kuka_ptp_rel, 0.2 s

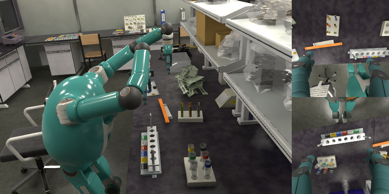R joints 111 43 -51 101 111 -112 0, 370 -40 1170, 0 0 -100, 0 100 0, 126, tips 0 -75 146, 12 74 147, -12 74 147. L joints 111 71 -62 82 -73 115 -49, 479 288 1201, 0 -1 -100, 0 -100 1, 126, tips 0 75 145, 12 -74 147, -12 -74 147. Torso joints 469. Base. Camera 525 -1214 1702, -12 90 -42, 99 10 -8

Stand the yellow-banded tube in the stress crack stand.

R: PTP_REL {A1 -0.63, A2 0.49, A3 0.01, A4 -0.53, A5 -0.40, A6 -0.04, A7 -1.25}
L: PTP_REL {A1 0.21, A2 -1.34, A3 -0.40, A4 -1.47, A5 -0.57, A6 0.11, A7 -0.31}
SET_base({forward 10.5, left -7.2, turn_left 0.35})
